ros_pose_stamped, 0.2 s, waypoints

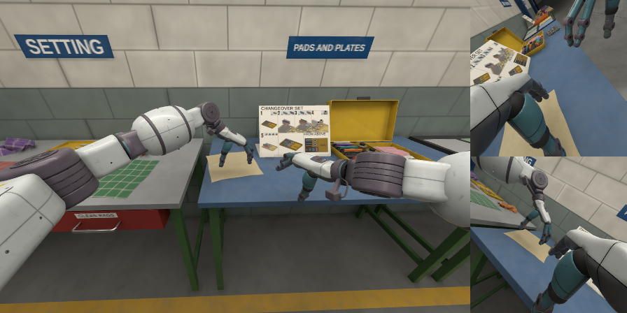R 702 -195 956, 39 17 -91, 82 38 42, 112, tips 22 -7 154, 30 124 155, 6 127 154. L 886 -3 928, 1 0 -100, -26 97 0, 115, tips 22 10 153, 30 -122 155, 6 -127 155. Base. Camera 257 0 1300, 88 0 -48, 0 -100 0
right_pose: {position: {x: 0.7021, y: -0.1951, z: 0.9556}, orientation: {x: 0.525, y: 0.823, z: 0.182, w: 0.119}}
right_gripper: {position: 0.1121}
right_thumb: {thumb_x: 0.0219, thumb_y: -0.0073, thumb_z: 0.1535}
right_index: {index_x: 0.0295, index_y: 0.1237, index_z: 0.1554}
right_middle: {middle_x: 0.0055, middle_y: 0.1267, middle_z: 0.1544}
left_pose: {position: {x: 0.8864, y: -0.0029, z: 0.9283}, orientation: {x: -0.131, y: 0.991, z: 0.000, w: 0.004}}
left_gripper: {position: 0.1145}
left_thumb: {thumb_x: 0.0217, thumb_y: 0.0104, thumb_z: 0.1527}
left_index: {index_x: 0.0300, index_y: -0.1222, index_z: 0.1546}
left_middle: {middle_x: 0.0060, middle_y: -0.1268, middle_z: 0.1546}
base: {forward: 0.0000, left: 0.0000, turn_left: 0.000}

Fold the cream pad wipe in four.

right_pose: {position: {x: 0.7023, y: -0.1950, z: 0.9554}, orientation: {x: 0.525, y: 0.823, z: 0.182, w: 0.119}}
right_gripper: {position: 0.0954}
right_thumb: {thumb_x: 0.0215, thumb_y: 0.0033, thumb_z: 0.1535}
right_index: {index_x: 0.0296, index_y: 0.1167, index_z: 0.1548}
right_middle: {middle_x: 0.0056, middle_y: 0.1167, middle_z: 0.1544}
left_pose: {position: {x: 0.8878, y: -0.0034, z: 0.9215}, orientation: {x: -0.129, y: 0.992, z: 0.000, w: 0.004}}
left_gripper: {position: 0.0969}
left_thumb: {thumb_x: 0.0216, thumb_y: 0.0003, thumb_z: 0.1532}
left_index: {index_x: 0.0300, index_y: -0.1118, index_z: 0.1546}
left_middle: {middle_x: 0.0060, middle_y: -0.1163, middle_z: 0.1546}
base: {forward: 0.0000, left: -0.0001, turn_left: 0.000}
